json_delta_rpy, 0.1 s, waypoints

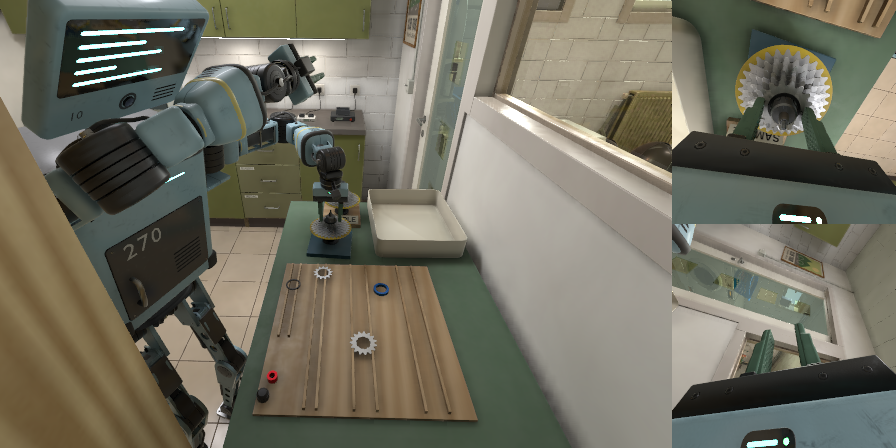R 322 356 579, 3 100 2, -54 0 84, 29. L 332 425 116, 0 0 -100, -92 -39 0, 52. Base. Camera 715 -392 688, -34 76 -55, 91 41 1

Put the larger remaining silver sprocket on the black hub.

{"right": {"position": {"x": 0.3, "y": 0.2, "z": 0.4}, "rotation": {"roll": -0.1, "pitch": 0.6, "yaw": 0.0}}, "left": {"position": {"x": 2.9, "y": -2.0, "z": 43.8}}}
